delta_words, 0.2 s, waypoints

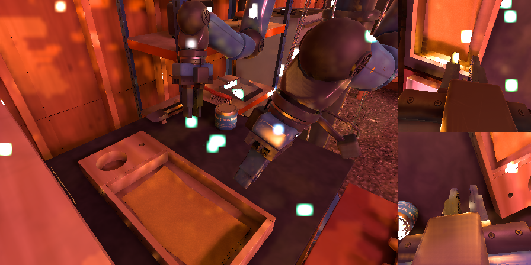R -23 283 517, -4 96 -29, -82 -19 -54, 18. L 79 280 281, -38 93 -1, 62 26 74, 19. Base. Camera 416, -1 56 83, 100 2 0

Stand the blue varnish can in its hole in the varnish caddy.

R right 50 up 1 away 85 tipnear 5 cw 8 tipright 9 L right 8 up 32 away 12 tipaway 7 ccw 1 tipleft 8 B500500500
